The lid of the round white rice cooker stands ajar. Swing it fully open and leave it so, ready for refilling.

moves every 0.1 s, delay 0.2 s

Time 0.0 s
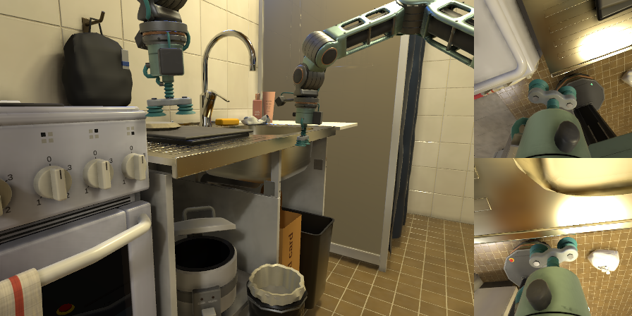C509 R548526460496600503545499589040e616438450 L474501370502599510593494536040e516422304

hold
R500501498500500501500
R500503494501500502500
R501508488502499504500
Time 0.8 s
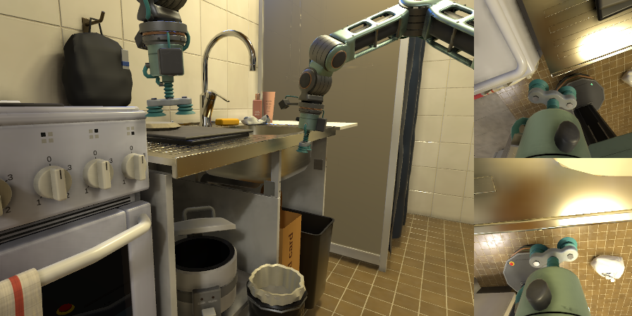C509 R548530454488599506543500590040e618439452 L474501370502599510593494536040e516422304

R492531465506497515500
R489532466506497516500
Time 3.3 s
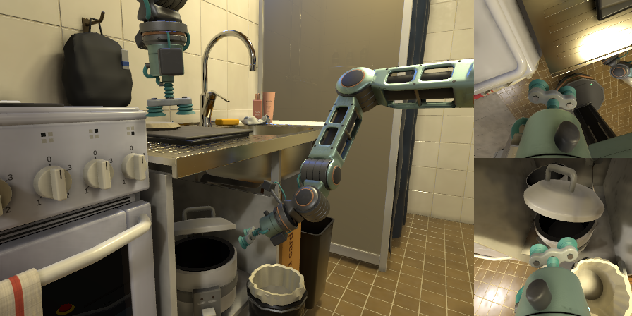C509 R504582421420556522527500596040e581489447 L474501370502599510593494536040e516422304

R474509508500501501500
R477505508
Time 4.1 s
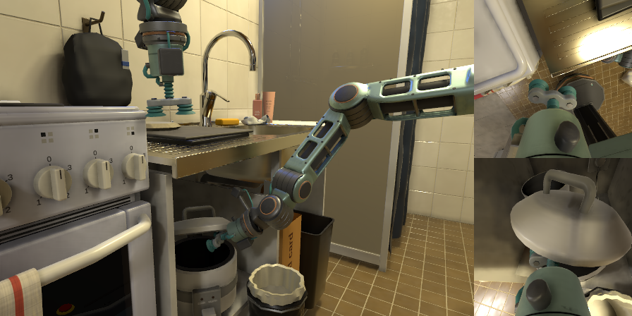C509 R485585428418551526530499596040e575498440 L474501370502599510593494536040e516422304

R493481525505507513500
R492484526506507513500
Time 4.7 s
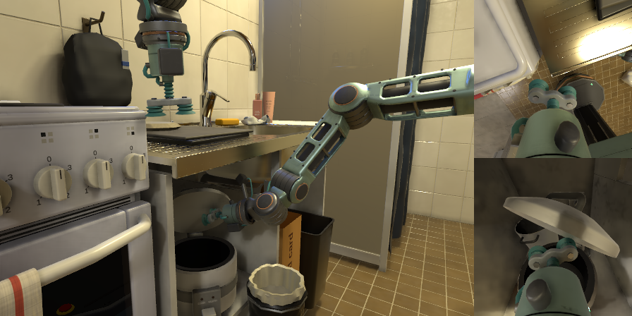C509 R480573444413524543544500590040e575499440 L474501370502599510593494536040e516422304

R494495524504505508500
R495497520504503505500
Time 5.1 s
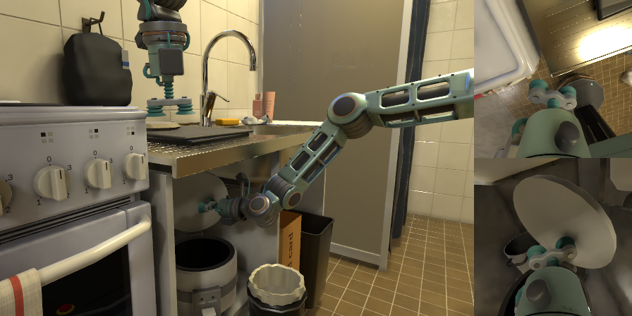C509 R476570456415508552552500585040e574505437 L474501370502599510593494536040e516422304

R498499507
R499499505
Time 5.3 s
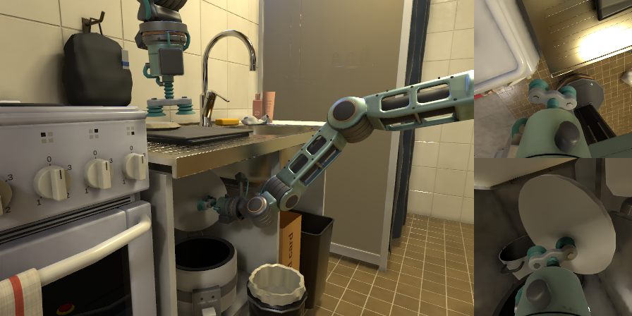C509 R475570459415504553553499585040e574507436 L474501370502599510593494536040e516422304

hold
hold
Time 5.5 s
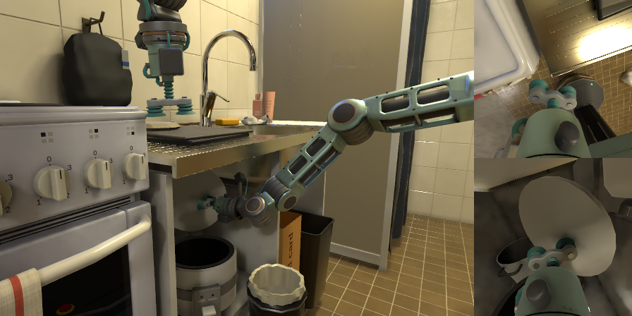C509 R475569460416503554554500584040e574509436 L474501370502599510593494536040e516422304

hold
R505501498
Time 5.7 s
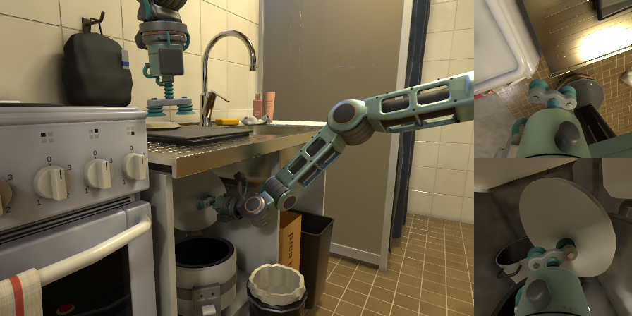C509 R475569461416503554554500584040e574509436 L474501370502599510593494536040e516422304

R512502493499500499500
R521502487498500497500
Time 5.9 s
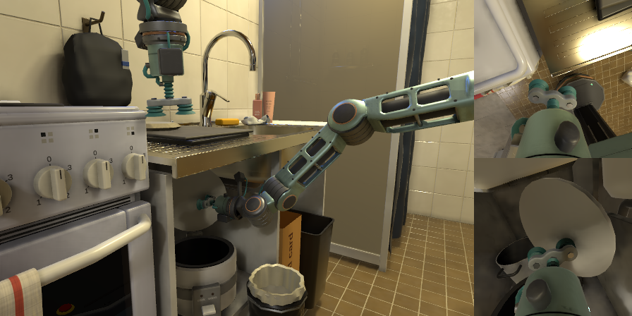C509 R475569461416503554554500584040e574509436 L474501370502599510593494536040e516422304

R530503481497499495500e506476513
R538504474496499494500e506474513
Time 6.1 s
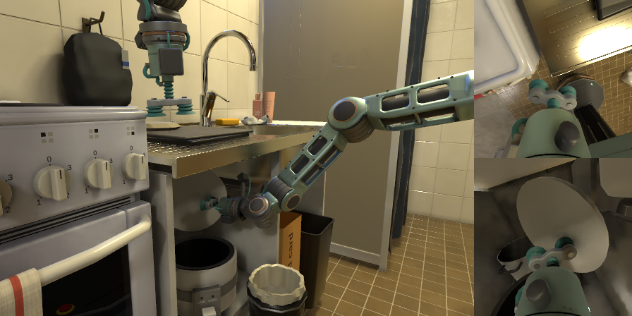C509 R478570458416505554554500584040e574507437 L474501370502599510593494536040e516422304

R542505470495500493500e508477513
R544506469495500493500
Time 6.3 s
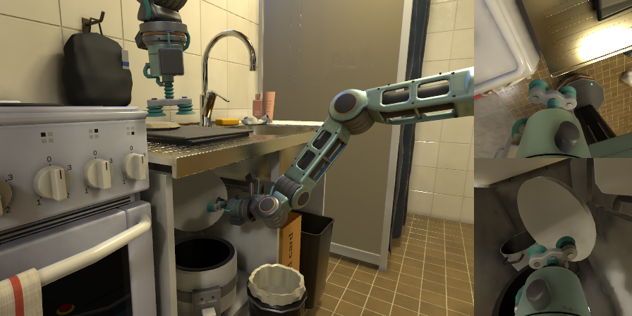C509 R486571454416509554554500584040e576502440 L474501370502599510593494536040e516422304

R545505470495500493500
R545505470495500493500
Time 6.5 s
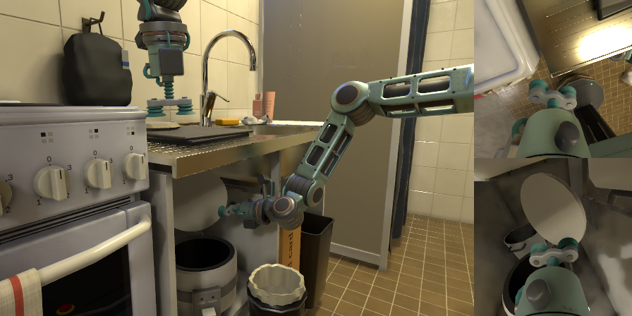C509 R495572448417516554554500584040e577497443 L474501370502599510593494536040e516422304

R544505470495499493500
R540505473496499494500
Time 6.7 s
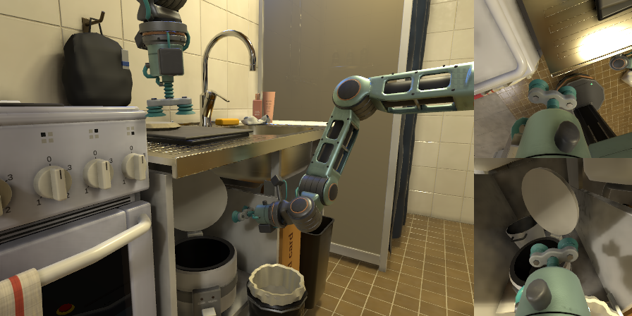C509 R503573443418521553554500584040e579494445 L474501370502599510593494536040e516422304

R534504476497500495500
R525503482497500496500
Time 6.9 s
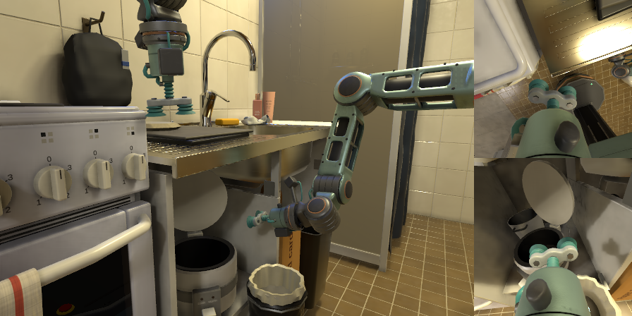C509 R515574436419528552554500584040e580491446 L474501370502599510593494536040e516422304

R516502489498500497500
R507500495
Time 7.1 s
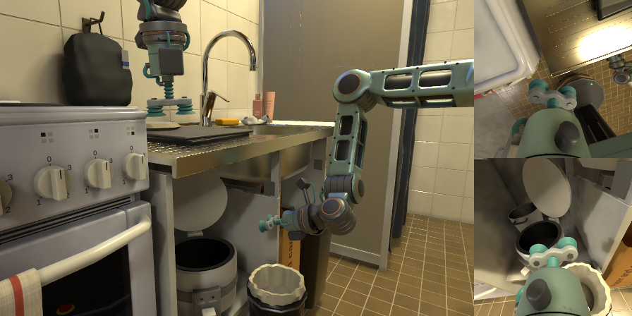C509 R521575431420532551554500584040e579489445 L474501370502599510593494536040e516422304

hold
hold
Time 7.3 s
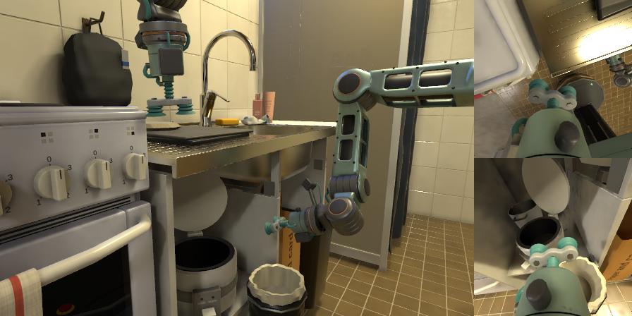C509 R524576430421534551554500584040e579489445 L474501370502599510593494536040e516422304

hold
hold
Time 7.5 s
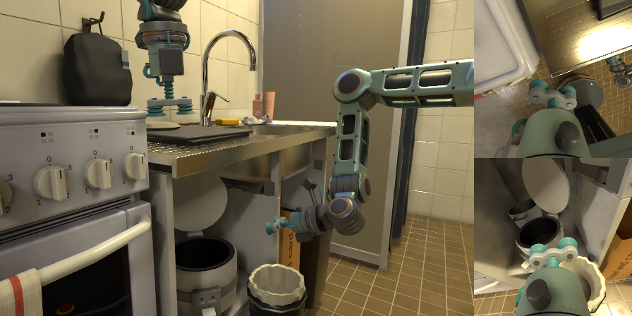C509 R524575429421534551554500584040e579489445 L474501370502599510593494536040e516422304

hold
hold
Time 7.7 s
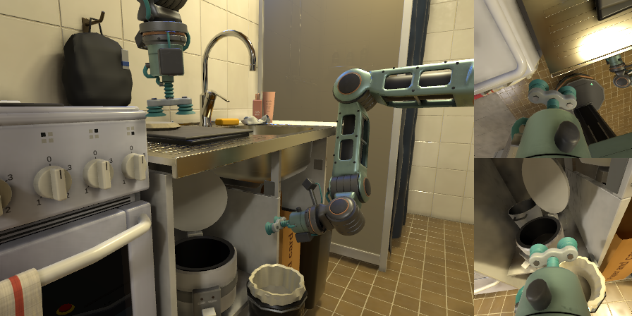C509 R524575429421534551554500584040e579489445 L474501370502599510593494536040e516422304

hold
hold
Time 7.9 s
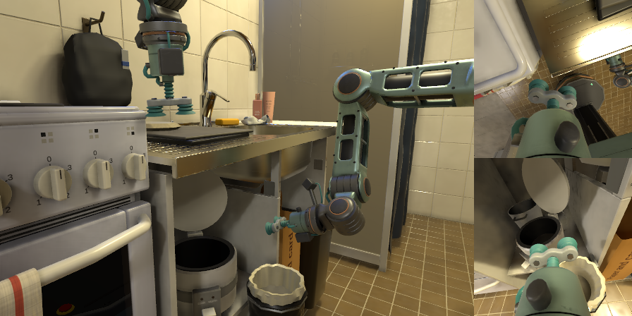C509 R524575429421534551554500584040e579489445 L474501370502599510593494536040e516422304

hold
hold
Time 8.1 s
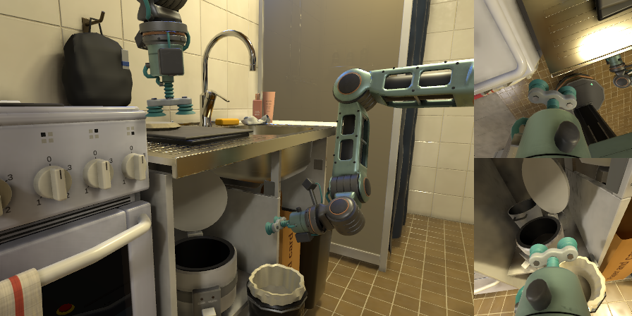C509 R524575429421534551554500584040e579489445 L474501370502599510593494536040e516422304

done
